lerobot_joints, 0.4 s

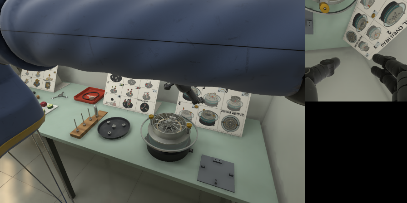R joints 58 94 -68 139 -72 -58 116, 559 -642 358, 61 -49 -62, 79 38 48, 70, tips 0 -47 176, 15 45 178, -15 46 178. Torso joints 923. Base. Camera -155 -699 725, 79 31 -53, 37 -93 0
{"j1.pos": 58.0, "j2.pos": 94.1, "j3.pos": -68.5, "j4.pos": 139.1, "j5.pos": -72.4, "j6.pos": -58.3, "j7.pos": 116.0, "grip.pos": 46, "thumb_x.pos": 0.0, "thumb_y.pos": -47.0, "thumb_z.pos": 176.5, "index_x.pos": 15.2, "index_y.pos": 45.5, "index_z.pos": 178.0, "middle_x.pos": -15.2, "middle_y.pos": 45.5, "middle_z.pos": 178.1, "t1.pos": 923.4, "forward.pos": 0.0, "left.pos": 0.0, "turn_left.pos": 0.0}

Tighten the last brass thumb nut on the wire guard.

{"done": true}
